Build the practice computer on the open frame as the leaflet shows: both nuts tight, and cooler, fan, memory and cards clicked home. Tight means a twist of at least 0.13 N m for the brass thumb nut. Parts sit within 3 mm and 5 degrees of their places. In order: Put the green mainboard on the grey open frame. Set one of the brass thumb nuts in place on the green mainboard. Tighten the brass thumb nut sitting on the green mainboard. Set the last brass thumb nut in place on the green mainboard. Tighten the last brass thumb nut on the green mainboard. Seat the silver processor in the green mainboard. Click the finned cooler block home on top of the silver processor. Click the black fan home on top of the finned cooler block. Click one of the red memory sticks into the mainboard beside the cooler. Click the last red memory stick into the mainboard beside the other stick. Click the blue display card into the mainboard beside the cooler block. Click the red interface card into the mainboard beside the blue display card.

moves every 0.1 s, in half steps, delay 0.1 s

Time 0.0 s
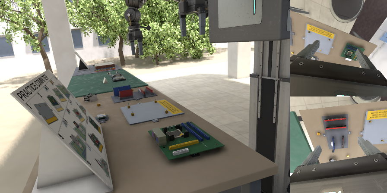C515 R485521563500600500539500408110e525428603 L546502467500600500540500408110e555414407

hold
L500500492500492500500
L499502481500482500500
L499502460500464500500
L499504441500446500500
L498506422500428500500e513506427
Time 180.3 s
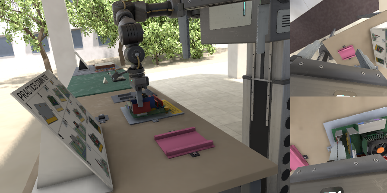C515 R486568463500600500474500596000e477468514 L531511344500600500408500540110e590427333

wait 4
R502498501
hold
hold
R502498501500500500516
hold
hold
hold
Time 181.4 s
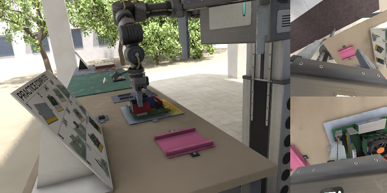C515 R486568463500600500474500596007e477468514 L531511344500600500408500540110e590427333

hold
hold
R498490499
R500472500
R500450500500500500540
R502432501500500500540
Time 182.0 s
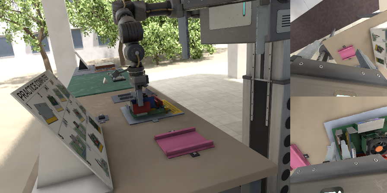C515 R487566463500600500474500597016e477467515 L531511344500600500408500540110e590427333

R509418497500500500540
R522406488500500500540
R531404480500500500538e515418484
R535414479e521412479
R532436482e521432479
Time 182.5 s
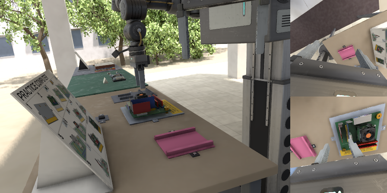C515 R490545461500600500474500596063e478451515 L531511344500600500408500540110e590427333

R527466487
R515488492
L498500501
hold
hold
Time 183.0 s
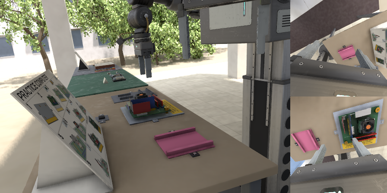C515 R496536457500600500474500596080e481442511 L531511344500600500408500540110e590427333

hold
hold
hold
hold
hold
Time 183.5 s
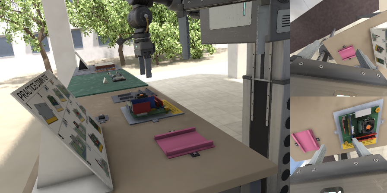C515 R496536457500600500474500596080e481442511 L531511344500600500408500540110e590427333

hold
hold
hold
hold
hold
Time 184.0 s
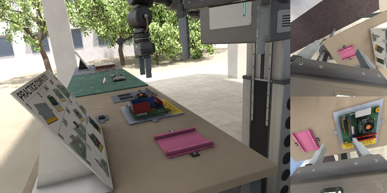C515 R496536457500600500474500596080e481442511 L531511344500600500408500540110e590427333

done
